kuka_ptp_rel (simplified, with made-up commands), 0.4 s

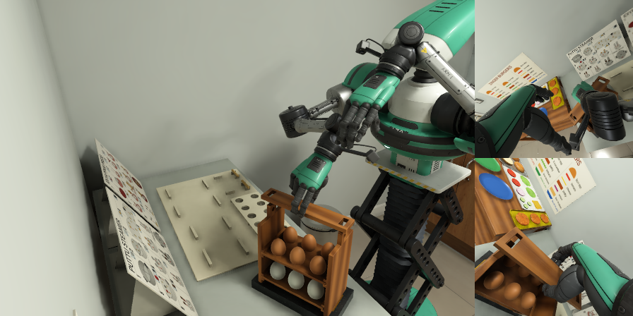R joints 77 12 -68 92 35 -92 44, 539 48 305, 14 -20 -97, 94 33 6, 44, tips 16 17 124, 23 76 125, 7 76 125, -10 43 56, -22 42 51. L joints 97 37 -51 107 69 -113 56, 457 125 512, 0 0 -100, -100 0 0, 96, tips 15 12 123, 21 -106 124, 4 -106 125, -13 -107 122, -28 -104 102. Torso joints 329. Base. Camera 1076 607 829, -47 -76 -44, -84 54 -4

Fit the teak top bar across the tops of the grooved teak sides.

R: PTP_REL {A1 -0.62, A2 0.51, A3 -0.15, A4 0.37, A5 0.23, A6 0.50, A7 -0.66}
R: GRIP(29.1)
L: PTP_REL {A1 0.04, A2 -0.13, A3 -0.07, A4 -0.10, A5 -0.06, A6 0.00, A7 0.01}
